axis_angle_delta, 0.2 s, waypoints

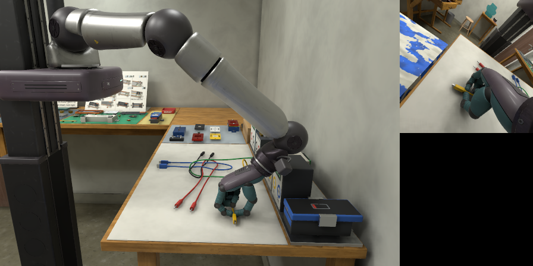R 498 -205 -4, -6 -4 -100, -99 9 5, 0, tips 18 37 106, 20 52 107, 7 43 71, -10 40 63, -21 39 57. Base. Camera 439 -809 377, -3 96 -27, 100 3 0

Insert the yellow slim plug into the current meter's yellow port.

position: 0.0 0.0 0.6; thumb: 0.1 0.8 -0.4; index: 0.1 -0.8 -0.5; middle: 0.0 0.0 -0.3; ring: 0.0 0.0 -0.3; little: 0.1 0.1 -0.3
